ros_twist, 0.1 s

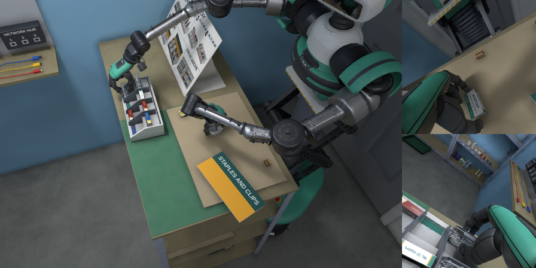R 719 -278 931, -4 2 -100, 100 -3 -4, 20, tips 15 28 124, 24 63 126, 6 63 125, -10 42 56, -22 42 51. L 428 -1 889, 1 0 -100, 96 27 1, 39, tips 15 -10 124, 15 -84 126, 6 -43 74, -10 -40 66, -21 -39 60. Base. Camera 756 675 1926, -21 -53 -82, -94 34 3

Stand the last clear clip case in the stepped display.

right_twist: {linear: {x: 0.000, y: 0.000, z: 0.000}, angular: {x: 0.00, y: 0.00, z: 0.00}}
right_gripper: {position: 0.022}
right_thumb: {thumb_x: 0.001, thumb_y: -0.010, thumb_z: 0.003}
right_index: {index_x: 0.002, index_y: 0.012, index_z: 0.003}
right_middle: {middle_x: 0.000, middle_y: 0.013, middle_z: 0.002}
right_ring: {ring_x: 0.000, ring_y: 0.000, ring_z: 0.000}
right_little: {little_x: 0.000, little_y: 0.000, little_z: 0.000}
left_twist: {linear: {x: 0.000, y: 0.000, z: 0.000}, angular: {x: 0.00, y: 0.00, z: 0.00}}
left_gripper: {position: 0.033}
left_thumb: {thumb_x: 0.000, thumb_y: -0.015, thumb_z: 0.000}
left_index: {index_x: 0.000, index_y: 0.040, index_z: 0.000}
left_middle: {middle_x: 0.000, middle_y: 0.000, middle_z: 0.000}
left_ring: {ring_x: 0.000, ring_y: 0.000, ring_z: 0.000}
left_little: {little_x: 0.000, little_y: 0.000, little_z: 0.000}
cmd_vel: {linear: {x: 0.000, y: 0.000}, angular: {z: 0.00}}
